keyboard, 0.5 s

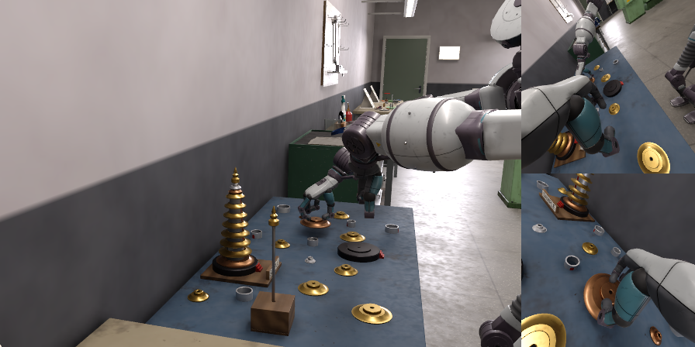R 214 550 1738, -3 100 -1, -98 -3 -21, 25, tips 24 27 135, 25 89 136, 9 56 79. L 279 359 1192, 1 100 2, -16 3 -99, 28, tips 24 -24 133, 24 -92 135, 9 -54 93. Base. Camera 603, 0 21 98, 100 -1 0

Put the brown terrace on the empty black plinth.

R> d57 r17 s103 q22 x15
